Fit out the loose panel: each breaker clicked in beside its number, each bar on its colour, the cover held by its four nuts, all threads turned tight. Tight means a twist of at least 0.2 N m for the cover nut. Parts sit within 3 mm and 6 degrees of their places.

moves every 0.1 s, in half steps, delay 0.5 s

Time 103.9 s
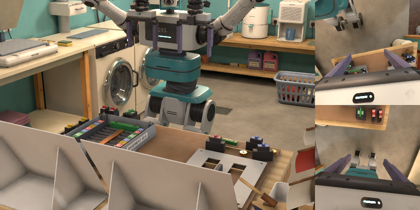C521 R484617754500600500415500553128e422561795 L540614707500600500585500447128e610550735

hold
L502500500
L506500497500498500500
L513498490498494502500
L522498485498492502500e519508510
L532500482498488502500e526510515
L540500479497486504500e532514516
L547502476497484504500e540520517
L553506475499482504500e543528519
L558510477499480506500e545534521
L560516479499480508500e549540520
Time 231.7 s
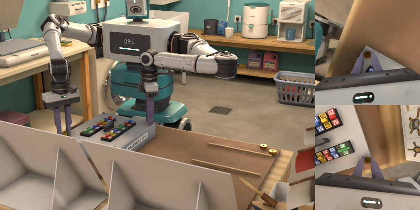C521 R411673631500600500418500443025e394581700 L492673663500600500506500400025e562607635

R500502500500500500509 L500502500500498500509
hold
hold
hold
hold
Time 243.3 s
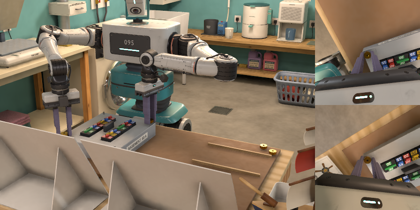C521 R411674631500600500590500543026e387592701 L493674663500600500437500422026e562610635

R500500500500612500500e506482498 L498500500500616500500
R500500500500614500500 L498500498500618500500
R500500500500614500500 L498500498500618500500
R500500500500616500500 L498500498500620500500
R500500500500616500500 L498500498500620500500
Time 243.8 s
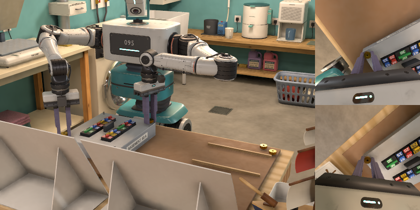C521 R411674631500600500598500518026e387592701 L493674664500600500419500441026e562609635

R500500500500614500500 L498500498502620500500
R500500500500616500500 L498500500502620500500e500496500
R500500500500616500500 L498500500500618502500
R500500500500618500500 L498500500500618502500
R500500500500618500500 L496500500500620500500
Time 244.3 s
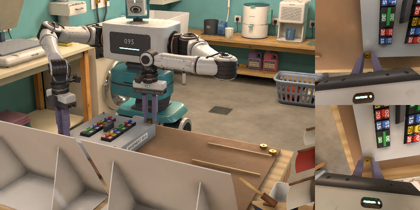C521 R411674631500600500561500421026e389588701 L493674664500600500412500547026e562608635

R500500500500618500500e518482497 L496500500500620500500e500494500
R500500500500612500500 L498500500502618500500
R498500500500570500500 L498500500502618500500
R500500500 L498500500502618500500
L498500500502618500500e500496500
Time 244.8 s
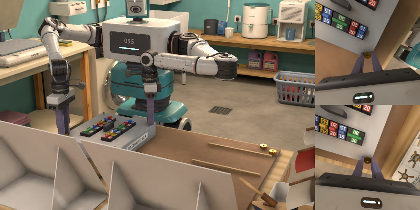C521 R411674631500600500459500409026e391585700 L493674663500600500504500600026e562608635

L498500500502620500500
L498500500502620500500
L498500500500618500500e498498500
L498500500500618500500
L498502500500618500500
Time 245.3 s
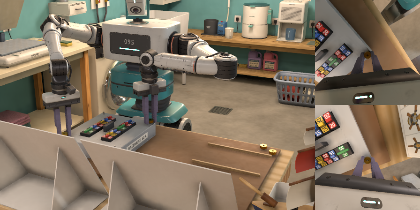C521 R411674631500600500413500450026e394582700 L493674663500600500592500540026e562608635

L498502500500618500500
L498502500500618500500e500492498
L498502500500618500500
L498502500500610500500
L500502500500568500500
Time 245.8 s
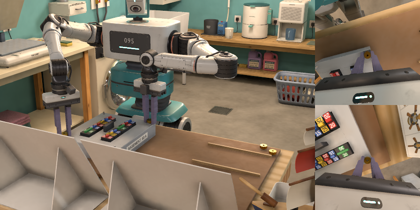C521 R411674631500600500413500450026e394581700 L493674663500600500575500434026e562607635

L500500500500524500500
hold
hold
R500500500500502500510 L498500500500498500510
R500500500500502500508 L498500500500498500509
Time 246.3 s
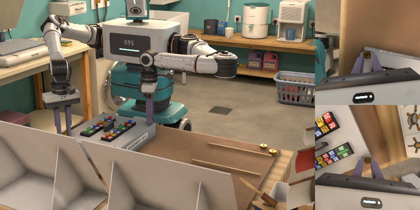C521 R411674631500600500413500451026e394582700 L493674663500600500481500402026e562607635

hold
hold
hold
hold
R500496500 L502502500500494500500
R500484500 L502500500500454500500
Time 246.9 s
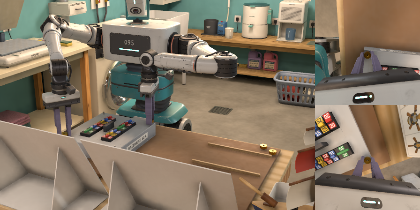C521 R411674631500600500413500451026e394582700 L493674663500600500477500403032e562607635

R500470500500498500500 L500500500500412500500
R498468502500484500500 L500500500500394500500e500498500
R494474506500466500500 L500500500500390500500
R489486511500440500500 L500500500500388500500
R485496515500416500500 L500500500500390500500
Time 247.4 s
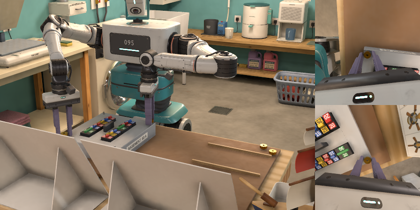C521 R411674631500600500413500451034e394582700 L493674663500600500479500402035e562607635

R485500517502404500500 L498500500500390500500e502498498
R485500517502400500500e475508514 L500500500500390500500
R485500517500400500500e475502514 L500500500500390500500
R483500517500400500500 L500500500500390500500
R485504517500398500500 L500502502500390500500
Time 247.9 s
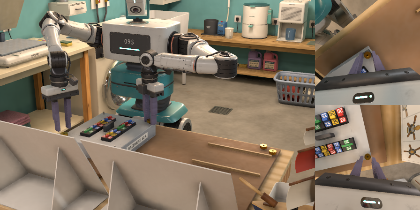C521 R410667632500600499429499430034e391579702 L493674663500600500568500426035e562607635

R485500517500398500503 L500500500500388500500
R485500517500400500500 L500500500500390500500
R485500517500400500500 L500500500500398500500
R483500517500400500500 L500500500500436500500
R485500517500398500500 L500500500500478500500
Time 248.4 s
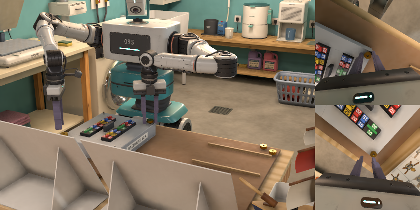C521 R406667637500600500514500401034e384581706 L493674663500600500598500522035e562607635

R485500517500398500500e483502515
R483500517500400502500e483504515
R485500517500400500500e481508517
R485500517502398500500
R485500517500398500500
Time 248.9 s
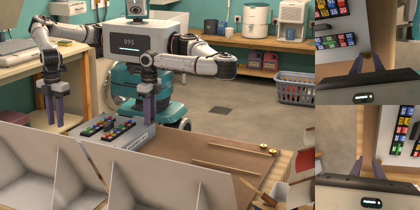C521 R401667642500600500590500455037e377584711 L493674663500600500543500590035e562608635

R485500517500400500500
R483500517500400500500
R483500515500400500500
R485500517502398500500e487504517
R485500517502398502500
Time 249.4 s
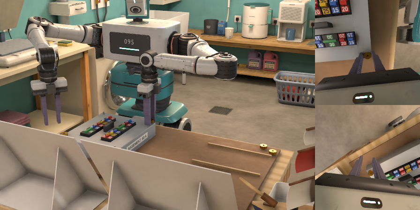C521 R397667646500600500587500549037e372586716 L493674663500600500542500591035e562608635

R485500517500400502500
R483502517500400500500
R483500517500398500500
R485500517500398500500
R485500517502402500500e491502515
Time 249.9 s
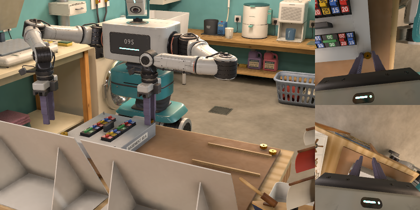C521 R393667651500600500510500599037e367589721 L493674663500600500542500591035e562608635

R485500515502406500500e493500512
R489500511500426500500
R495500508500452500500
R496500504500476502500
hold
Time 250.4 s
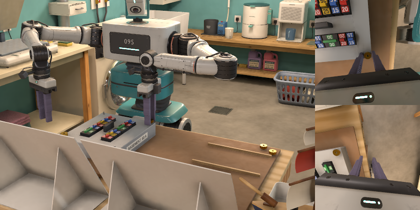C521 R388667656500600499424500565037e363592726 L493674663500600500542500591035e562608635

R500500500
hold
L500500500500500500466
hold
hold
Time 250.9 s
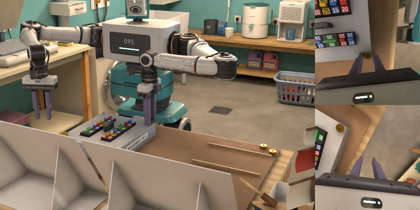C521 R386667658500600500401500512037e361592729 L493674663500600500542500591035e562608635

hold
L500500500500506500500
L500500500500546500500
L500500500500588500500
L500500498500606500500e500496500
L500500498500610500500
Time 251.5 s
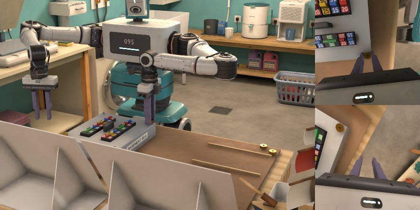C521 R386667658500600500401500512037e361592729 L493674664500600500542500591026e562608635

L500500498500610500500
L498500498500610500500
L498500498500610500500e504492498
L498500498500610500500
L498500498500610500500
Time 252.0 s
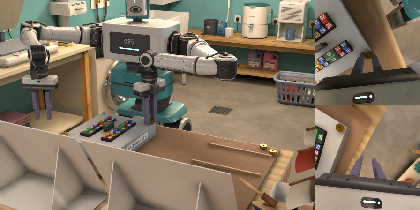C521 R386667658500600500401500512037e361592729 L493674664500600500583500555026e562608635

L498500498500612500500
L498500498500614500500
L498500500502614500500e498496500
L500500500500612500500
L500500500500606500500
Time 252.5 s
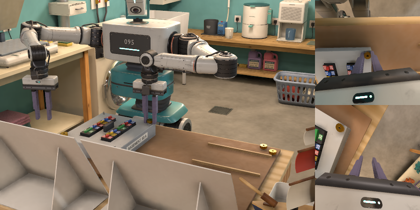C521 R386667659500600500401500512037e361592729 L493674664500600500590500456026e562607635

L502500500500566500500
L500500500500524500500
hold
hold
L500500500500502500510
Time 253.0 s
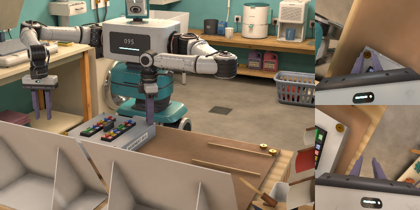C521 R386667658500600500401500512037e361592729 L492674663500600500507500400027e562607635

L500500500500502500509
hold
hold
L500496500
L500482500
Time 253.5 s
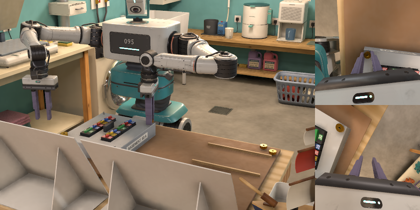C521 R386667658500600500401500512037e361592729 L493674663500600500478500402026e562607635

L502466500
L508460494500494500500
L519462485500480500500
L548478463500452500500e568486532
L579494443500424500500e604496558
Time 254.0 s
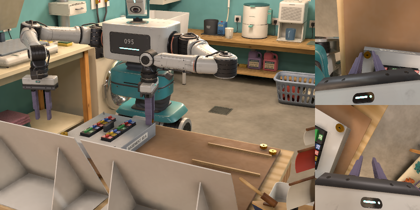C521 R386667658500600500401500512037e361592729 L493673663500600500477500403035e562607635

L598500434500408500500e621502579
L606500433500400500500
L610500439500398498500
L613500445500398498508
L613502451500398498500
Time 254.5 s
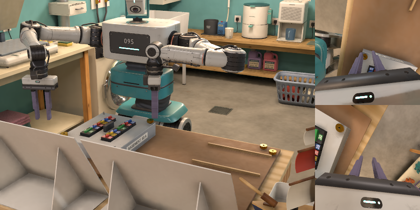C521 R385667658500600500401500512037e361592729 L500665657500600500503500400035e570603639

L615506455500398498500
L616518461500398498500
Re500500500 L616528467500398498500e533506580
L621534475500400498500e525508577
L621536479498400498500e520500571
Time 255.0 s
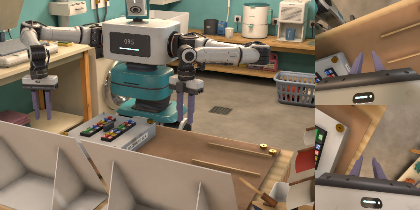C521 R386667658500600500401500512037e361592729 L530665641499600500584501446035e599604664

L623538486500398498500e516498561
L624538492500398498500e511500555
L626536496500400498500e509500552
L622534500498404498500e504498540
L594528504498426498500e504500528
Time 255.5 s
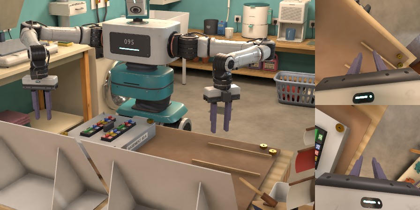C521 R386667658500600500401500512037e361592729 L563672631499600501592501540043e610605687

L562518504500452498500
L530508502500476498500
L508502500500492498500
hold
hold
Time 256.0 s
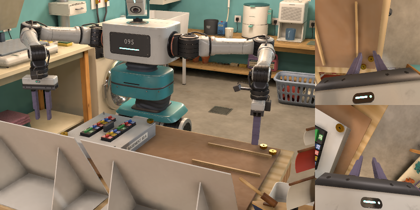C521 R386667658500600500401500512037e361592729 L596682630499600500522500598043e613604702

L500518500
L500534500500502500460
L500524498500500500460
L500508500500500500460
L500500500
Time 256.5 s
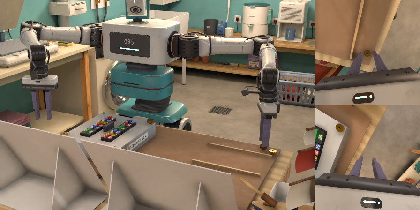C521 R386667658500600500401500512037e361592729 L602683630500600500505500600043e613604704

L500500500500500500470
hold
L496496500
L482486501500494500500
L464470502500488500500
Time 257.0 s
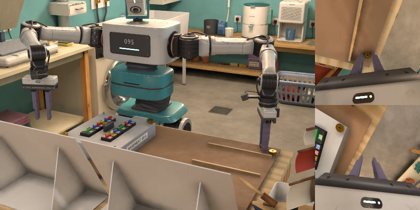C521 R386667658500600500401500512037e361592729 L602688630500600500506500600026e613604703

L436446504500478500500e500504500
L408426506500470500500e502508492
L394424508500466500500
L393434513500464502500
L393458515500464502500
L393482517502464502500
